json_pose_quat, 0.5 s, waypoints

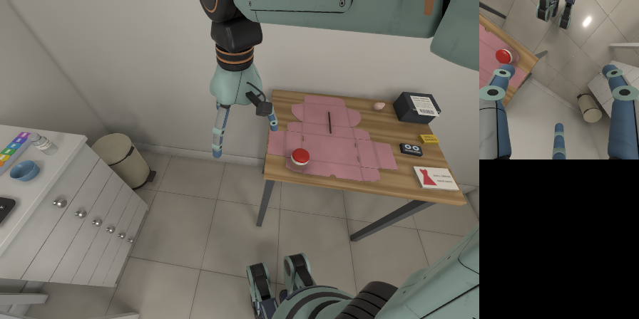R 367 147 299, -3 0 -100, 16 99 -1, 142, tips 0 -82 146, 70 40 147, -71 41 147. Base. Head -10 56. Camera 54 196 636, 55 -10 -83, -17 -98 0
{"arm": {"position": [0.367, 0.147, 0.299], "rotation": [0.013, -0.083, -0.996, 0.003], "gripper": 0.142, "thumb": [0.000, -0.082, 0.146], "index": [0.070, 0.040, 0.147], "middle": [-0.071, 0.041, 0.147]}, "base": [0.000, 0.000, 0.000], "head": [-0.176, 0.976]}

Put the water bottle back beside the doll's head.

{"arm": {"position": [0.366, 0.148, 0.299], "rotation": [0.012, -0.083, -0.996, 0.003], "thumb": [0.000, -0.081, 0.147], "index": [0.071, 0.041, 0.147]}, "base": [-0.079, 0.078, 0.183]}
